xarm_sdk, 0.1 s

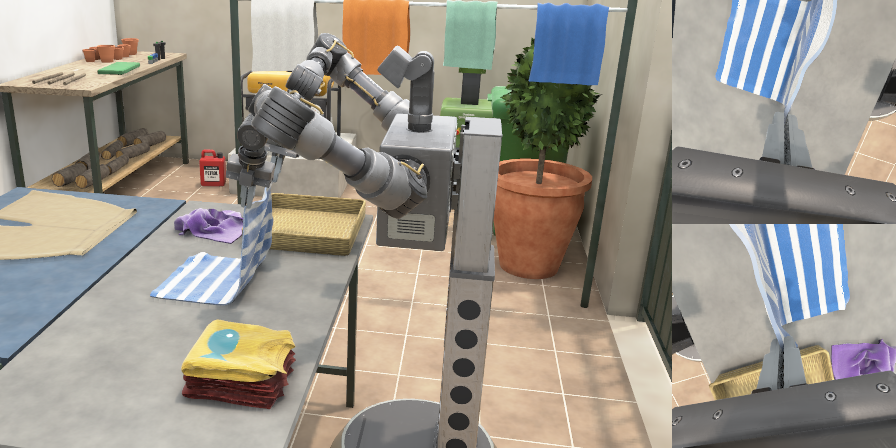R 466 -50 279, 20 21 -96, 98 -2 20, 3. L 462 212 296, 20 -21 -96, -98 -6 -19, 3. Base. Camera -77 1858 923, 17 -91 -37, -98 -19 1
right.set_servo_cartesian([465.8, -50.2, 279.2, 168.3, -12.0, 91.0])
right.set_gripper_position(22)
left.set_servo_cartesian([462.1, 211.8, 296.0, -168.6, -12.5, -89.1])
left.set_gripper_position(24)
base.move(0.0, 0.0, 0.0)

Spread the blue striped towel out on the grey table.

right.set_servo_cartesian([440.7, -51.1, 256.2, 171.9, -12.0, 90.8])
right.set_gripper_position(0)
left.set_servo_cartesian([436.9, 212.0, 273.0, -171.7, -13.0, -89.4])
left.set_gripper_position(46)
base.move(0.2, 0.0, 0.0)
